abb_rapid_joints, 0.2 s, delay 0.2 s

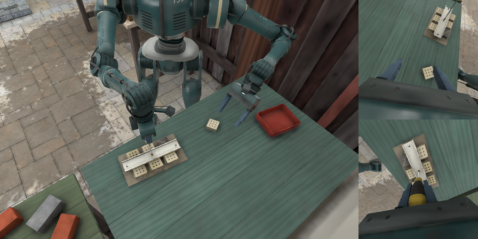R joints 68 -3 -46 58 44 -111 111, 559 -12 165, 1 0 -100, 92 38 1, 28. L joints -1 66 -3 122 -101 62 -17, 425 283 135, 44 -45 -77, -72 -70 0, 80. Torso joints 425. Base. Camera 964 131 837, -59 -5 -81, -8 100 0
T_ROB_R: MoveAbsJ [68.1,-3.0,-46.2,58.4,44.5,-111.0,111.0], vmax, fine, tool0;
T_ROB_R: g_MoveTo 27.6;
T_ROB_L: MoveAbsJ [-0.7,66.4,-2.8,122.0,-101.4,61.5,-16.9], vmax, fine, tool0;
T_ROB_L: g_MoveTo 79.9;
Set_torso [424.8];
Set_base [0.0,0.0,0.0];

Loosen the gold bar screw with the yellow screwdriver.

T_ROB_R: MoveAbsJ [70.1,-1.4,-50.6,57.1,49.7,-108.8,75.2], vmax, fine, tool0;
T_ROB_R: g_MoveTo 0.0;
T_ROB_L: MoveAbsJ [-0.5,66.4,-3.0,122.0,-101.4,61.6,-16.9], vmax, fine, tool0;
